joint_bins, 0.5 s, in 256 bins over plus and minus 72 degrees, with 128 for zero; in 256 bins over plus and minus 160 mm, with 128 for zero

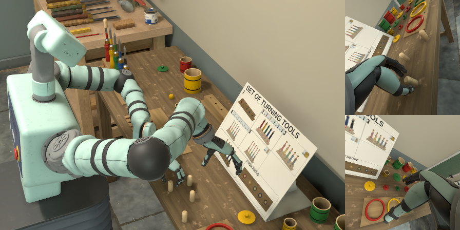R joints 133 89 -120 126 -134 92 -106, 463 -324 265, 0 0 -100, 78 -63 0, 81, tips 13 -10 103, 18 89 104, 3 90 105. L joints 77 22 -82 106 58 -79 89, 399 -109 43, 0 0 -100, -74 67 0, 33, tips 13 -17 105, 20 -62 106, 6 -62 105. Torso joints 235. Base. Camera -58 -1162 1146, 33 74 -58, 91 -40 0

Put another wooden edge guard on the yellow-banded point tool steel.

128 128 128 128 128 128 128 255 128 128 128 128 128 128 128 128 128 125 127 127 126 123 131 127 103 128 128 128 128 128 128 128 128 128 128 128 128 128
